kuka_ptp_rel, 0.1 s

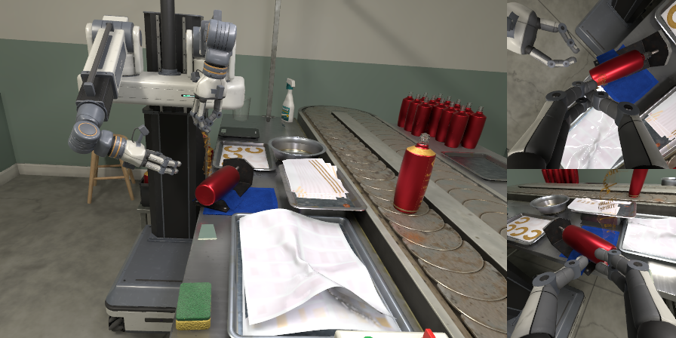R joints -8 64 94 62 -91 -30, 423 99 153, -34 85 -40, 92 38 1, 10, tips 0 -14 146, 12 13 147, -12 13 146. L joints 8 95 9 9 -105 -55, 437 191 277, -15 -17 -97, -67 74 -3, 0, tips 0 -1 143, 12 0 146, -12 5 144. Torso joints 712. Camera 1325 284 529, -92 5 -38, 3 100 7

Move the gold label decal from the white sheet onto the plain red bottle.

R: GRIP(10.6)
L: PTP_REL {A1 -0.01, A2 -0.01, A3 -1.0, A4 -0.07, A5 0.36, A6 4.33}
